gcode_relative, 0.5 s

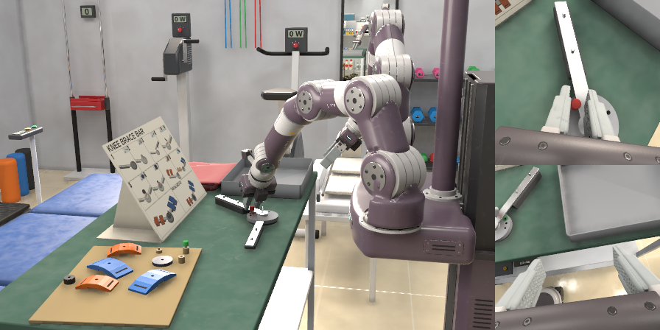R 251 -443 134, 64 -1 -77, 0 -100 0, 94. L 451 -226 47, 32 -54 -78, -86 -51 0, 22. Base. Camera 89 1379 614, 22 -94 -26, -98 -22 -2

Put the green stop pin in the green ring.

T1 G91 G1 X0.1 Y-0.3 Z-0.2
T2 G91 G1 X16.1 Y47.4 Z38.3 A-0.9 B-0.3 C2.0 S22.4
